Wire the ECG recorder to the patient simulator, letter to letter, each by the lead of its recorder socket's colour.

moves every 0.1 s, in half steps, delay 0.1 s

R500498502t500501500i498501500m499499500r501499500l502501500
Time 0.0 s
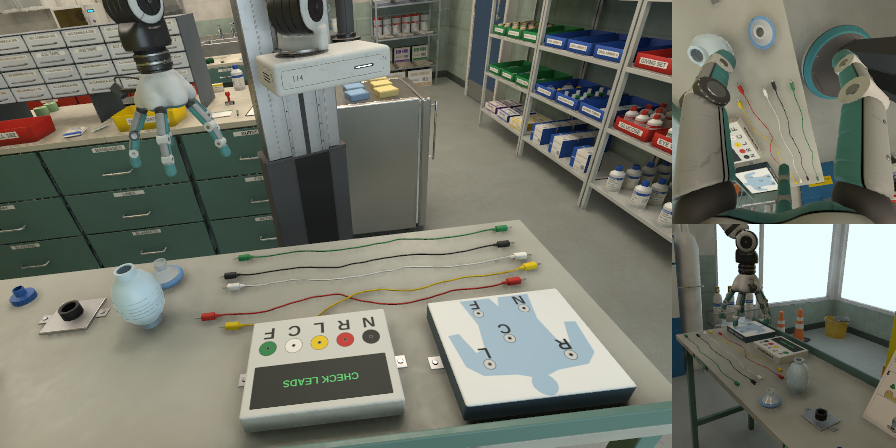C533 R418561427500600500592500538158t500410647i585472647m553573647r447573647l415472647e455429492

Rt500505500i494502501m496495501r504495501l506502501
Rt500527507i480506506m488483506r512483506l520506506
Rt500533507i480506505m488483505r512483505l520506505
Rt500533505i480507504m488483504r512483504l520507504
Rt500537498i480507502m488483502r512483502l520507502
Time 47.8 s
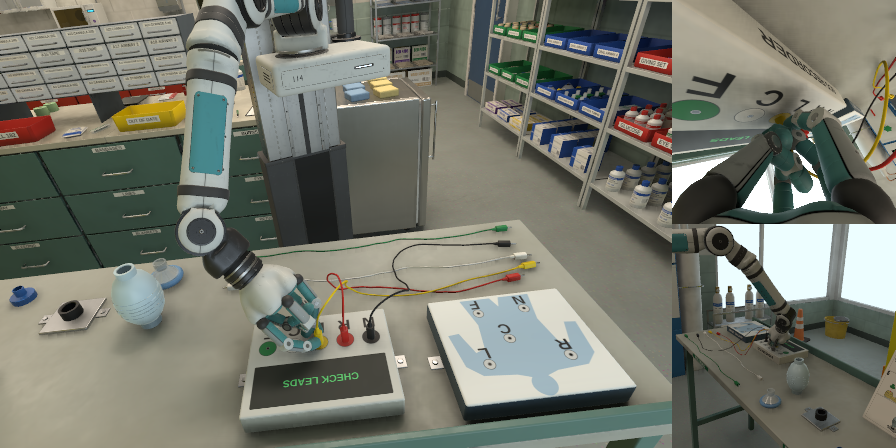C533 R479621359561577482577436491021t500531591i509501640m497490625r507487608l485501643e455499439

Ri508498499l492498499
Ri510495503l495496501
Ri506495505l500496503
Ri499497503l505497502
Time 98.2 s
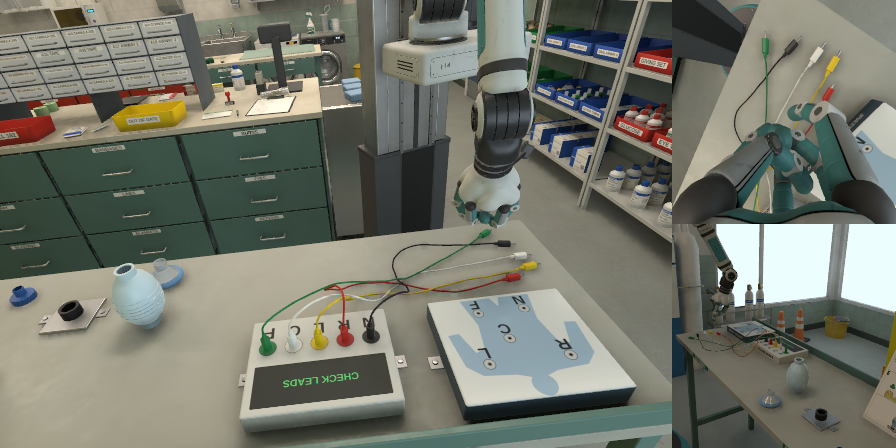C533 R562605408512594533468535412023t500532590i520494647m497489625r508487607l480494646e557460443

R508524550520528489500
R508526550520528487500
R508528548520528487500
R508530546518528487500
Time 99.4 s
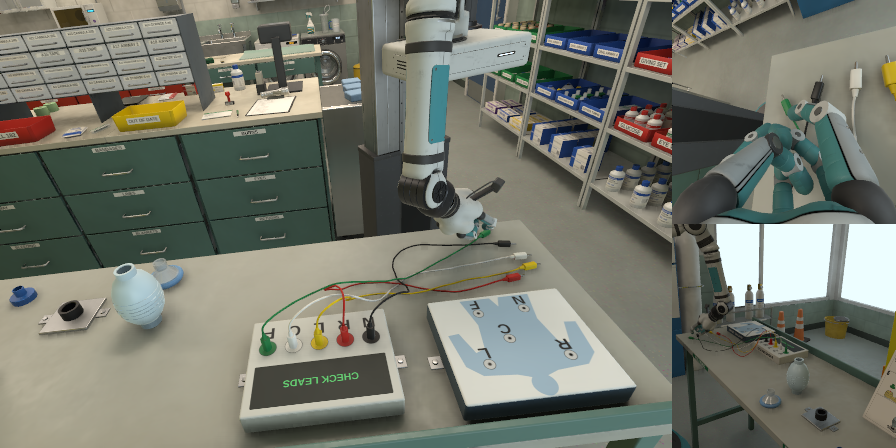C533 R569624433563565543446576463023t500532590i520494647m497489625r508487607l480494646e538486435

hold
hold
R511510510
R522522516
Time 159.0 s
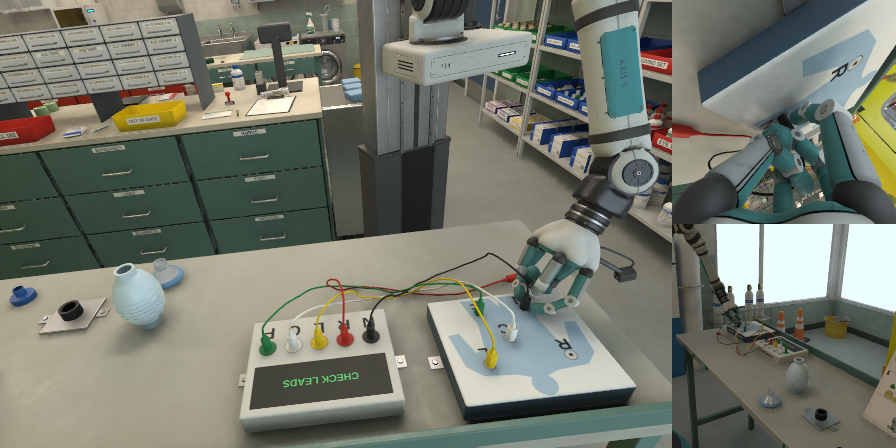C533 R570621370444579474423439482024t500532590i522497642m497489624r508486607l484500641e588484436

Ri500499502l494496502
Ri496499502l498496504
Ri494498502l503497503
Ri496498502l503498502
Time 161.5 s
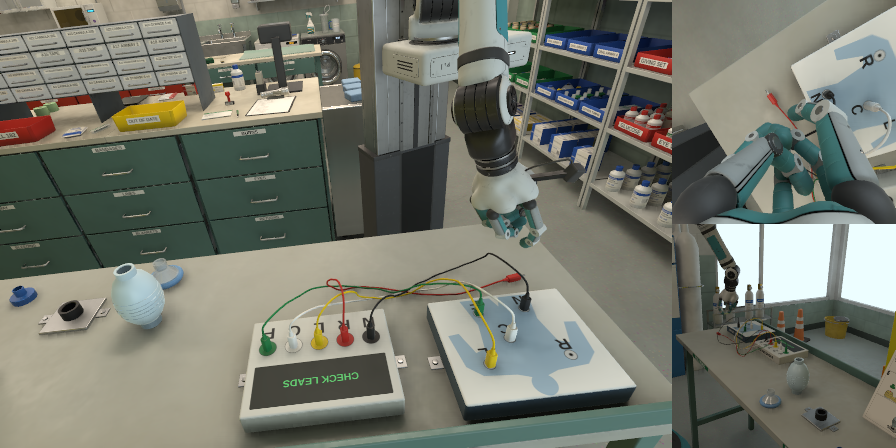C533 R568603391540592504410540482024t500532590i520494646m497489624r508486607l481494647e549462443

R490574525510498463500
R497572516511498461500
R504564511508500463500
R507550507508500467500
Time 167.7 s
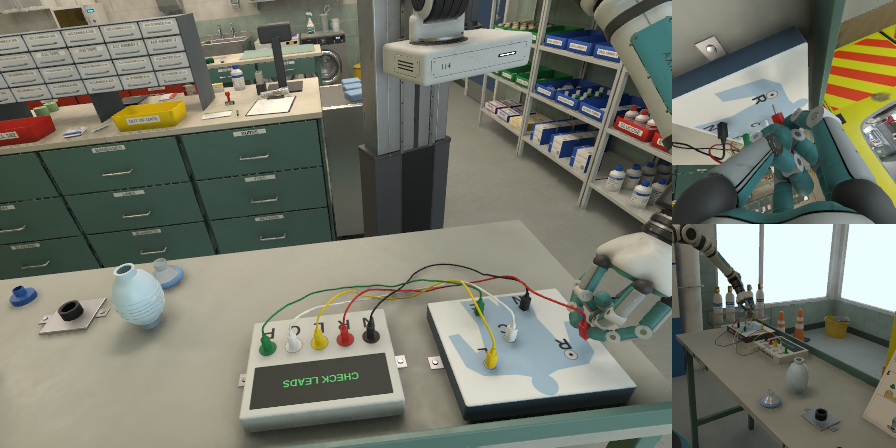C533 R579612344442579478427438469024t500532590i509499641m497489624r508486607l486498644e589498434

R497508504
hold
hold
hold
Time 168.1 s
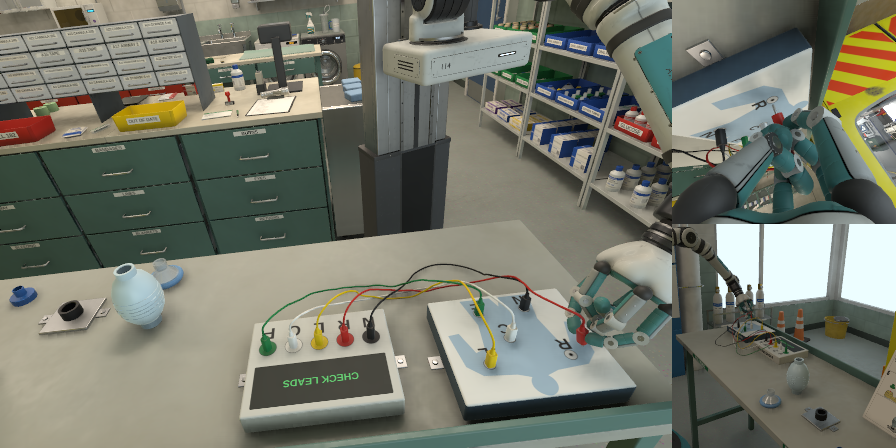C533 R578613344440577478429436470024t500532590i509499641m497489624r508486607l486498644e590500434

hold
R495500503
hold
hold
hold
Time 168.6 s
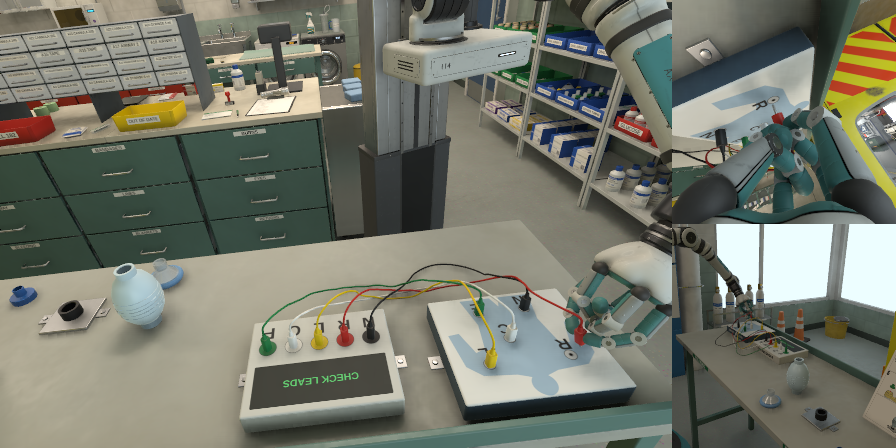C533 R578614345440577478429436470024t500532590i509499641m497489624r508486607l486498644e590500434

R496504501496498499500
R494512501494496501500
R493516503496496501500
R498518502498498500500
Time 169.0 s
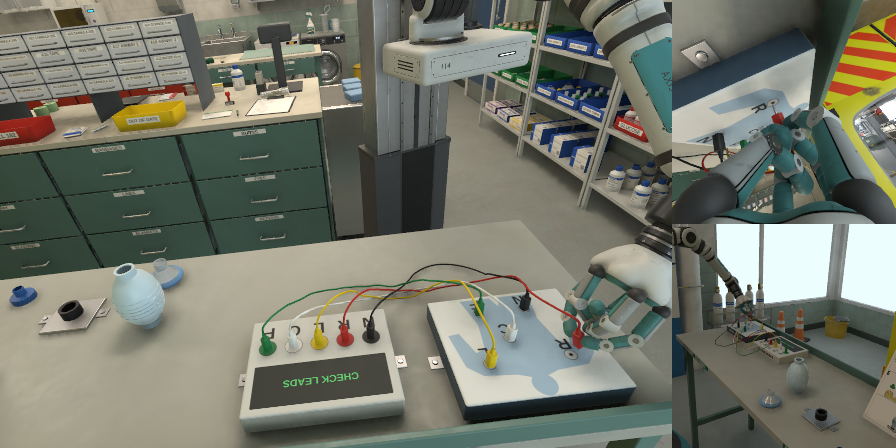C533 R577616344440576475430435470024t500532590i509499641m497489624r508486607l486498644e590500433

R498516502
R498514502
R497512504
hold
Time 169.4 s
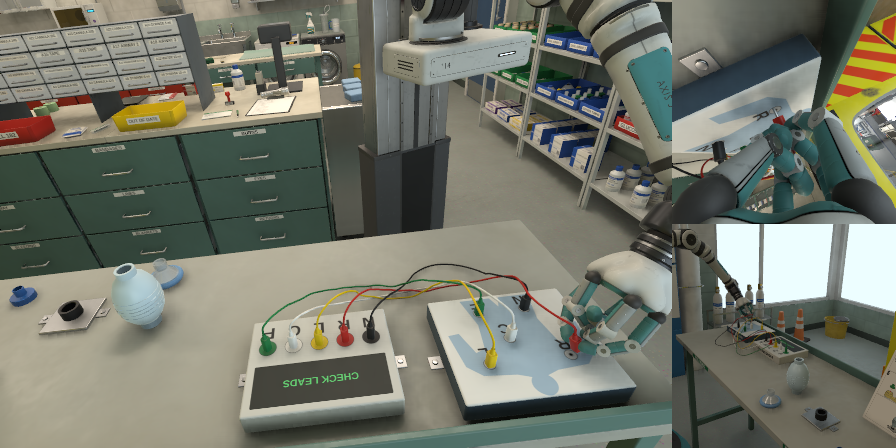C533 R577618344441576474430435470024t500532589i509503639m497489624r508486607l486502643e590503433

hold
hold
R497498504
R497490504
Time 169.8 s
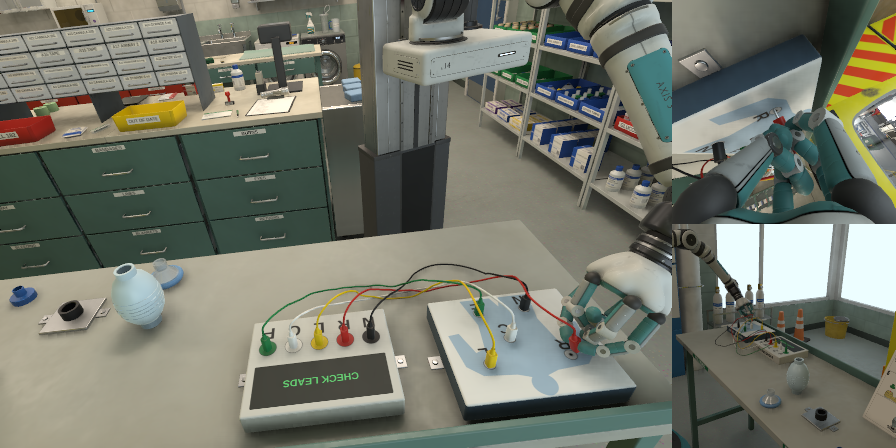C533 R577618344441576474430435470024t500532590i509502640m497489624r508486607l486501643e590503433

R498484502
R496484499
R496494499
R498508502
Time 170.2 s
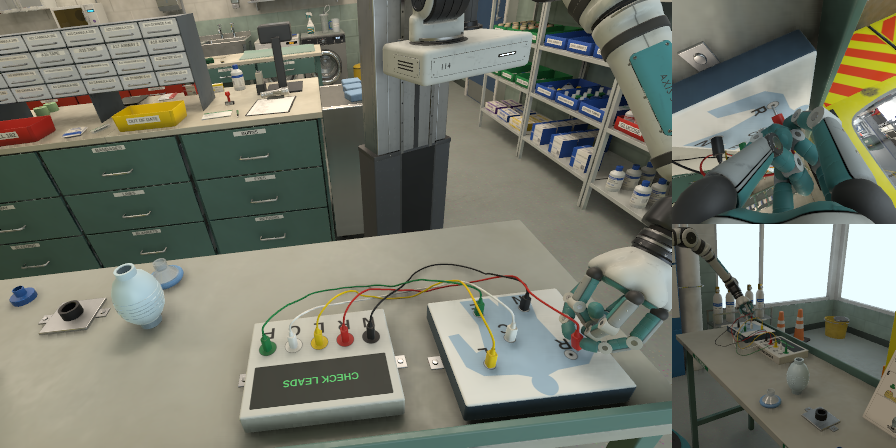C533 R577616344441576474430435470024t500532589i509500640m497489624r508486607l486499643e590501433

R500516502
R500516502
hold
R498508502
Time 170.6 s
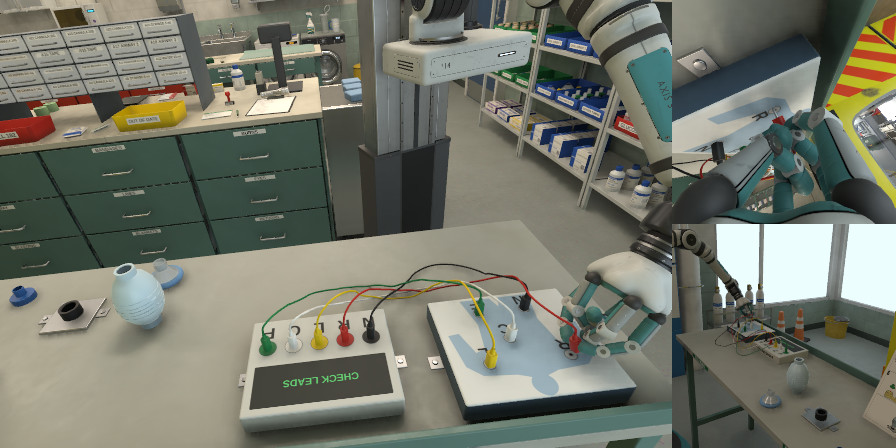C533 R577618344441576474430435470024t500532590i509502639m497489624r508486607l486502642e590503433

hold
hold
R497498504
R499490504
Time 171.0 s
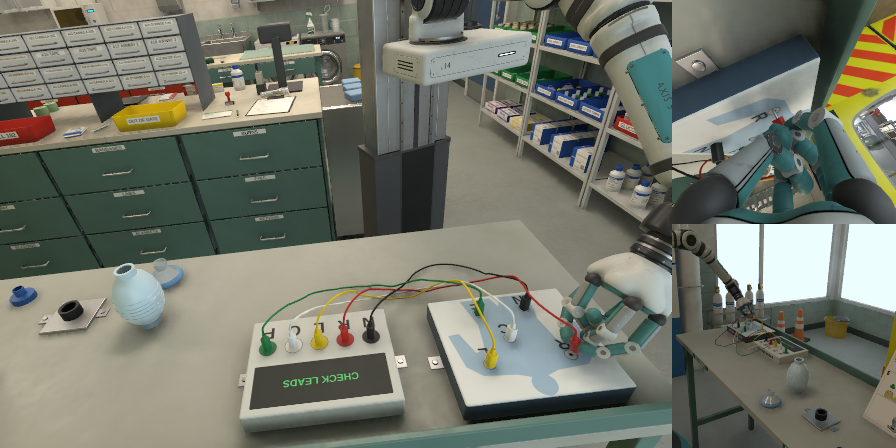C533 R577618344441576474430435470024t500532589i509502639m497489624r508486607l486502642e590503433

R497492504499502506500
R497494504496502513500
R500496502495502517500
R500496502495504519500
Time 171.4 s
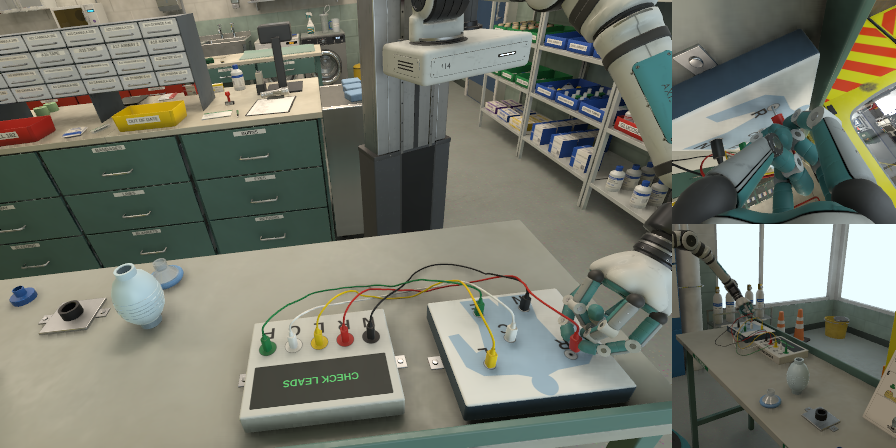C533 R577617344436572473434430472024t500532590i509500640m497489624r508486607l486499643e591504434

R498498502494504521500
R497498504494504521500
R497498504495504519500
R498498502495504515500
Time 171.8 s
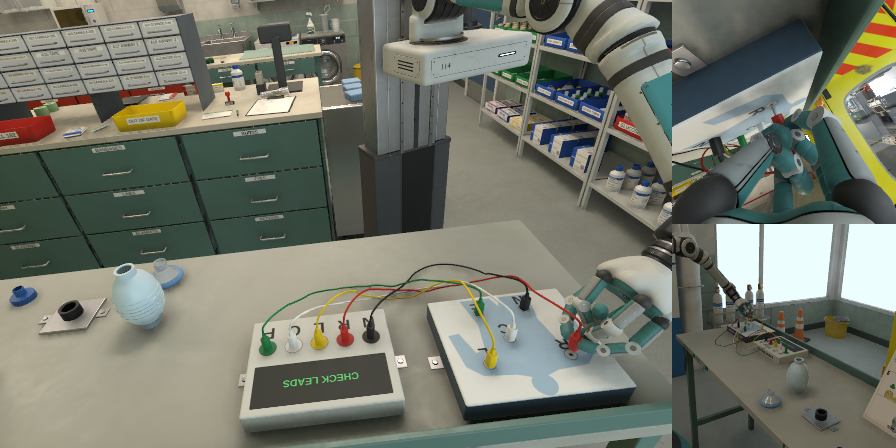C533 R577617344425560473445420476024t500532590i509500640m497489624r508486607l486499643e594513435

hold
hold
R498498502500500502500
hold
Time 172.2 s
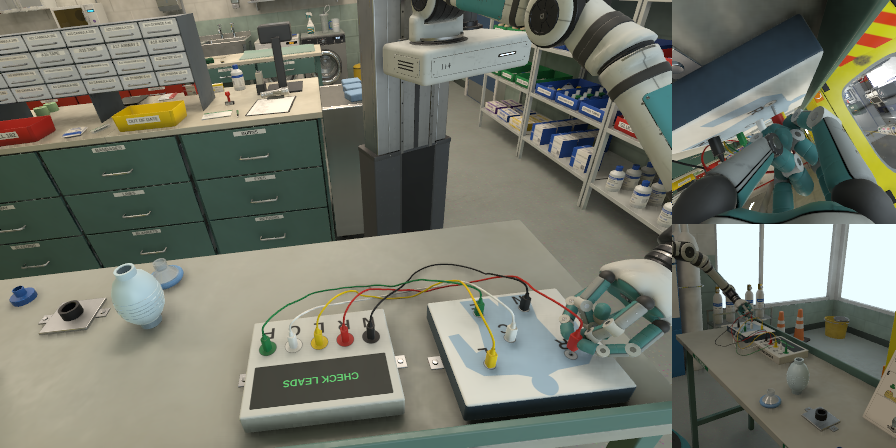C533 R577616344421555474449417478024t500532590i509500640m497489624r508486607l486499643e595519436

hold
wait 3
R498496502
hold
hold
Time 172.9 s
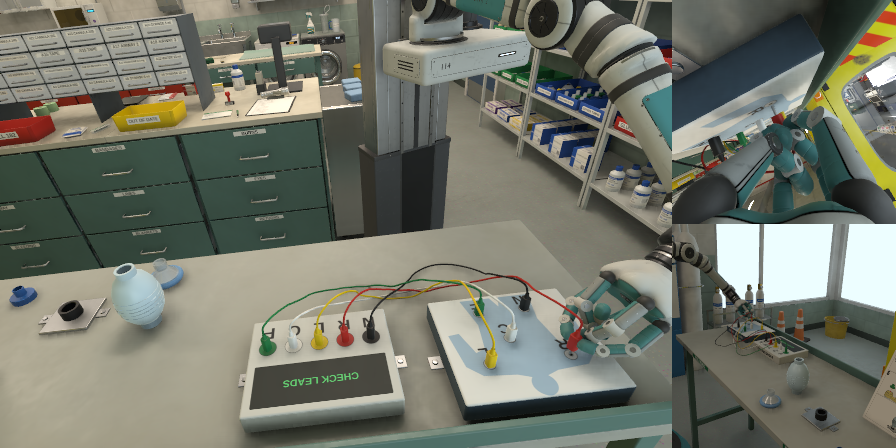C533 R577616344421555474449417478024t500532589i509500640m497489624r508486607l486499643e595519436

hold
R500500502
R502502502
R501504504
R499508504
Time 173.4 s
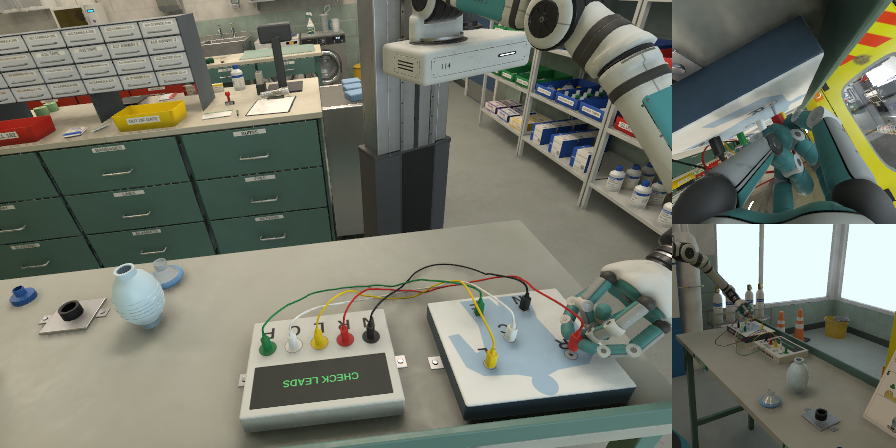C533 R577617344421555474449417478024t500532590i509500640m497489624r508486607l486499643e596520436

R498514502
R498516502
R498510502500500498500
hold
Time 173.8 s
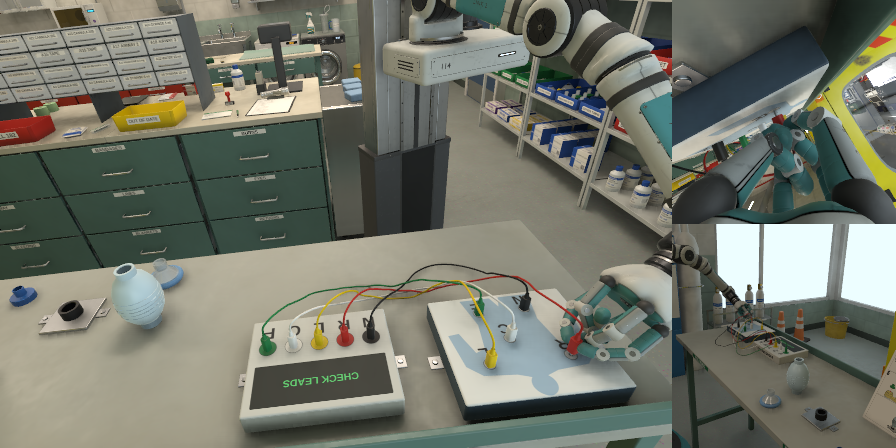C533 R578619344421555474449417478024t500532589i509501640m497489624r508486607l486500643e595523436

hold
hold
R497508504
R497512504
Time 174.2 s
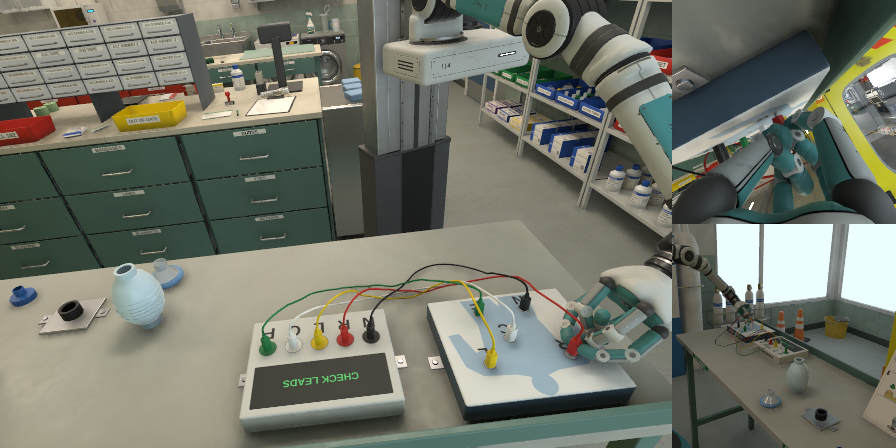C533 R578620344421556474449417478024t500532590i509501640m497489624r508486607l485501643e595524436

R497514506
R497516506
R497518506
R495518505
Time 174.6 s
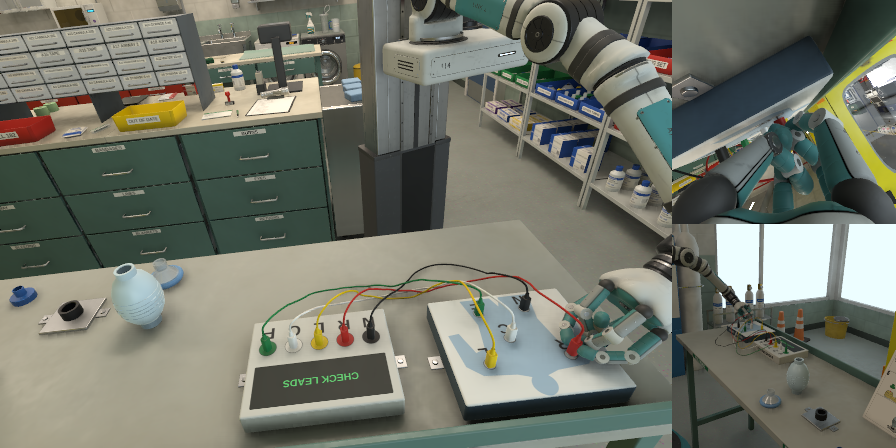C533 R578621344421555473449417479024t500532590i509503639m497489624r508486607l486504642e595525437

R495516505
hold
hold
hold
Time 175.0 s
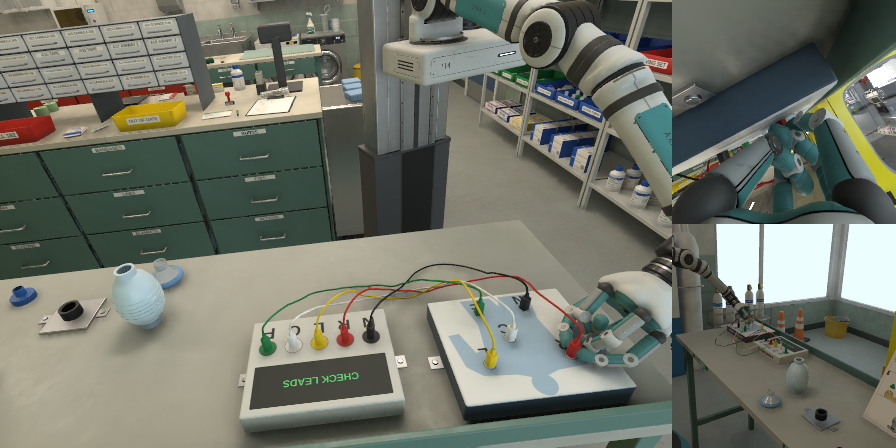C533 R578622344421555473449417478024t500532590i509504639m497489624r508486607l486506641e595527437

R493498503
R493492503
R493492503
hold
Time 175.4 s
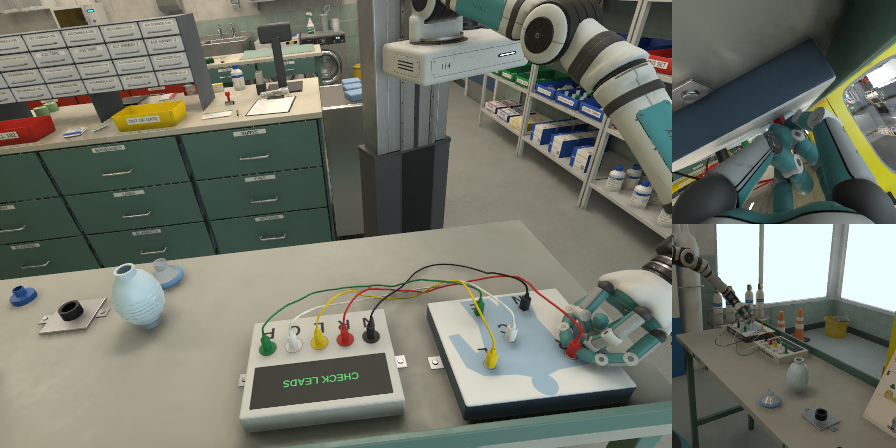C533 R578621344421556473449417478024t500532590i509500640m497489624r508486607l486502642e595526437

hold
hold
Ri502498499l498498498
Ri508497500l492496500
Ri508496500l493495500
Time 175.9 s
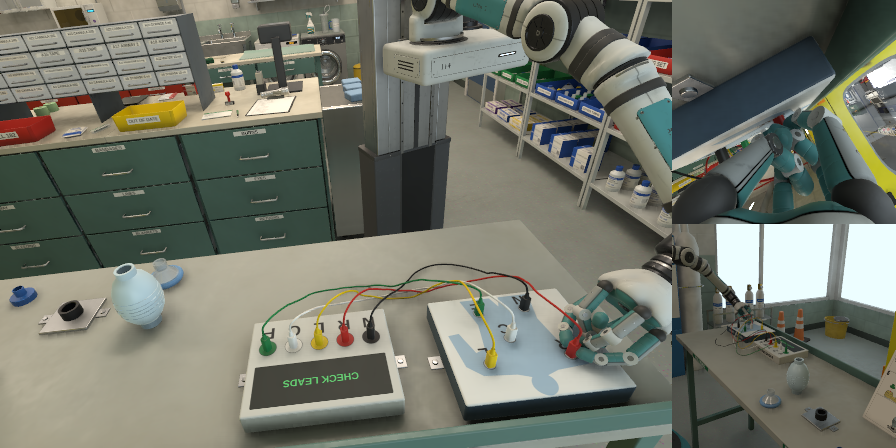C533 R577621344421556474449417478024t500532590i510500640m497489624r508486607l486501642e595525437

Ri508496499l493495499
Ri509496503l495497502
Ri504498504l499498503
Ri498500502l504499502
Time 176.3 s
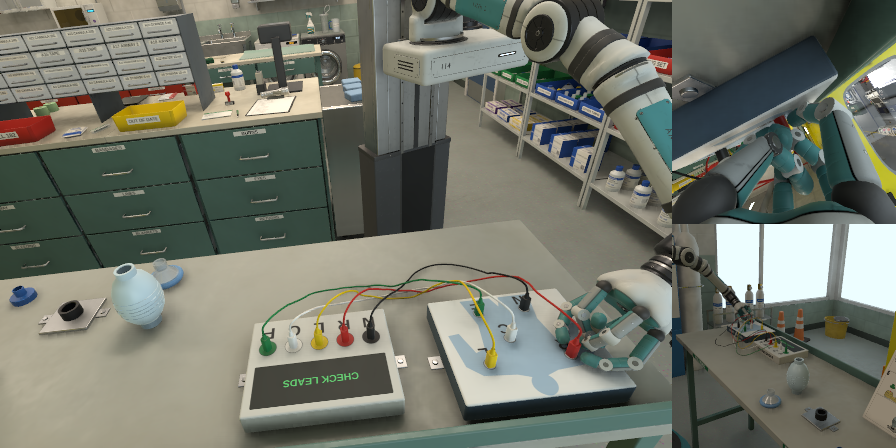C533 R577621345421556474449417478024t500532590i520495641m497489624r508486607l477496642e595525437

Ri496500502l505499502
Ri497500502l503499502
Ri500499503
Ri501499503
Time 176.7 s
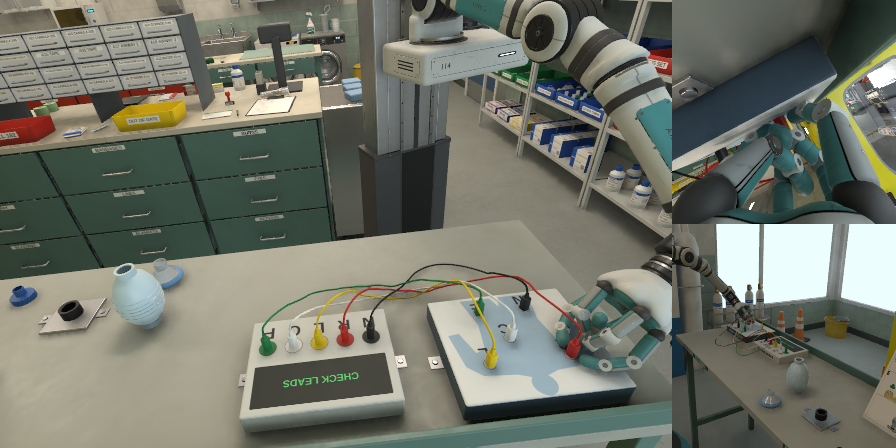C533 R577621345421556474449417478024t500532590i518495645m497489624r508486607l481494646e595525437

Ri502499503
R500494502i502498503
R505476505i504497503
R511452508500498500500i504497503
R518426511i501500500
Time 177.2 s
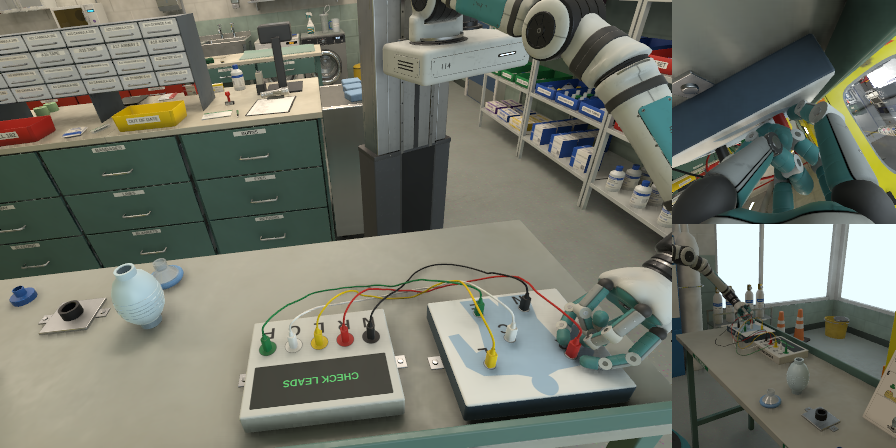C533 R578619345421556474449417478024t500532590i520493648m497489624r508486607l481494646e596522436

R522410514498498500500i498501498
R522400512
R520398514
R509398520500500500500
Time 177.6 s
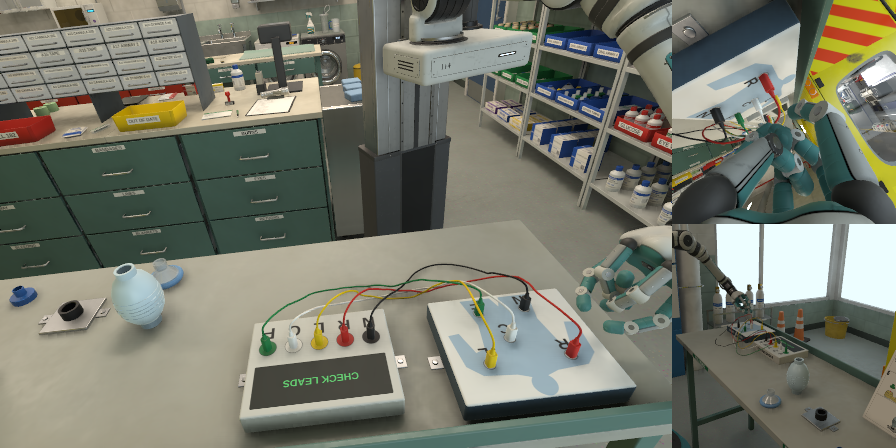C533 R584599347422556471449417478024t500532589i519493647m497489624r508486607l481494646e599497438

R499406532
R486430559498500500500
R476458585498498500500
R469476600
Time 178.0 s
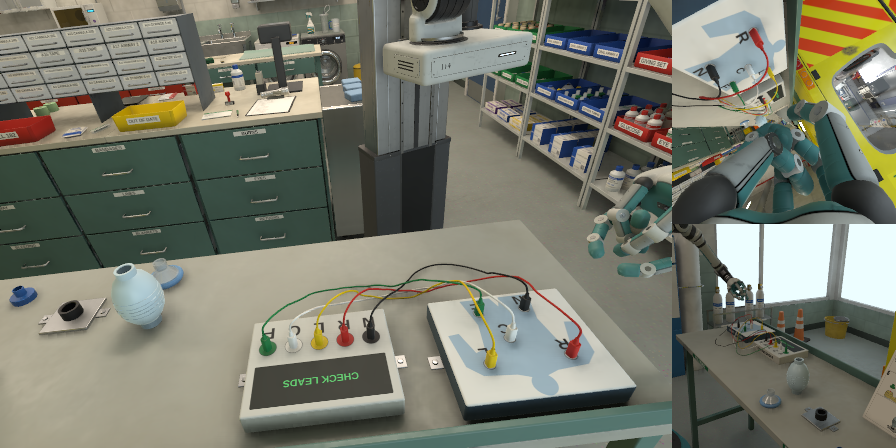C533 R584583354422555470449417478024t500532590i519493647m497489624r508486607l481494646e598480442

R466484604500500498500
R468492606500500498500
R468496604500500500500
R472498595500500500500
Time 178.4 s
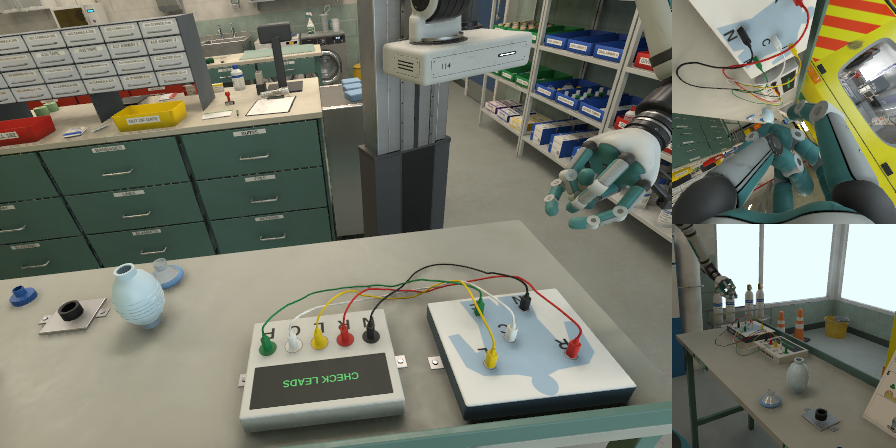C533 R577579376423556468448417478024t500532589i519493647m497489624r508486607l481494646e597462450

R474498581500500500500
R479498563500500500500
R484500546
R490500525500500500500
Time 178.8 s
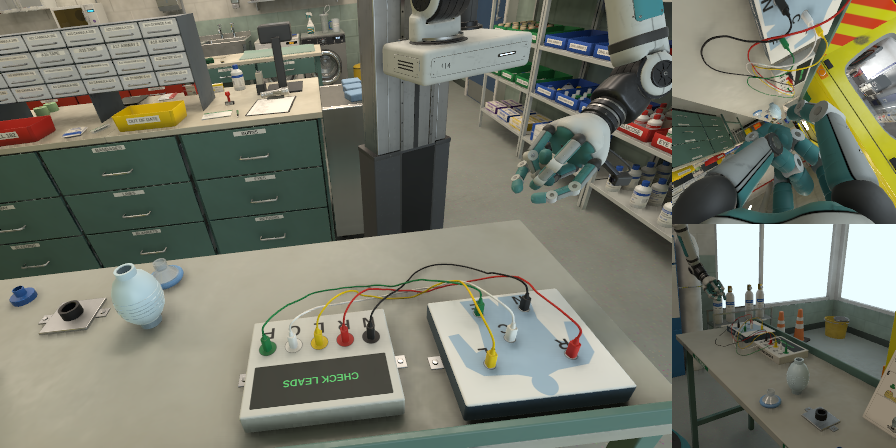C533 R572579395424556467449417478024t500532590i519493647m497489624r508486607l481494646e596453457

hold
hold
hold
R498498502
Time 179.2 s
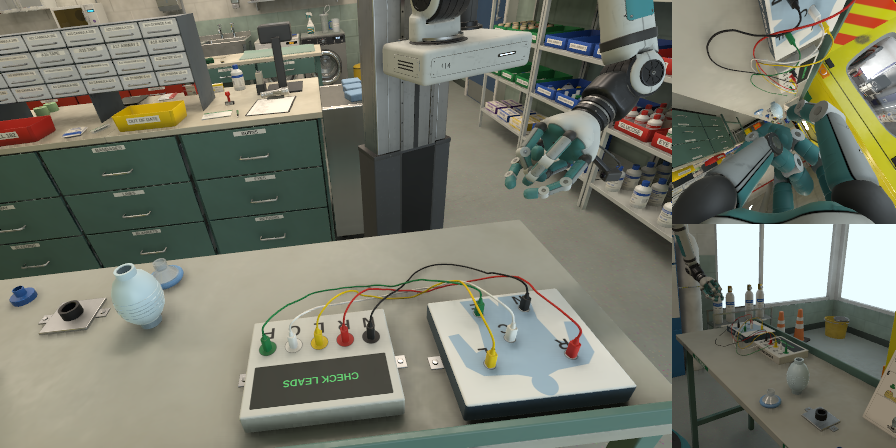C533 R572579397424556467449417478024t500532589i519493647m497489624r508486607l481494646e596453458

hold
hold
hold
hold
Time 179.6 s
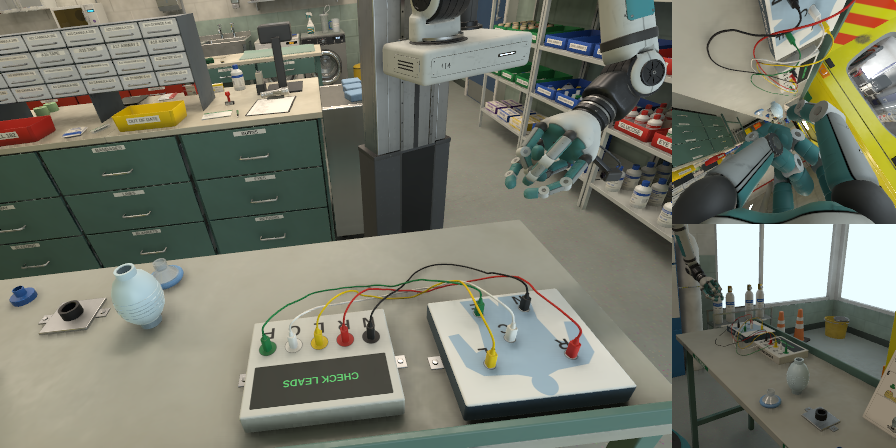C533 R572579397424556467449417478024t500532590i519493647m497489624r508486607l481494646e596453458

hold
hold
hold
hold
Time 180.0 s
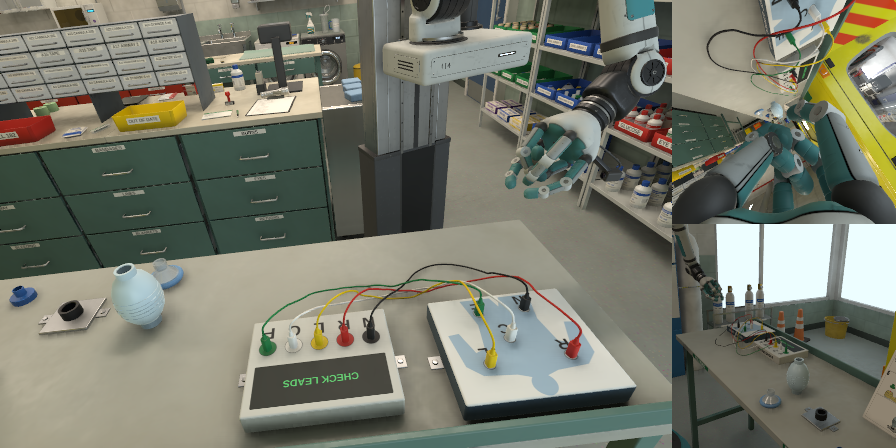C533 R572579397424556467449417478024t500532590i519493647m497489624r508486607l481494646e596453458

done
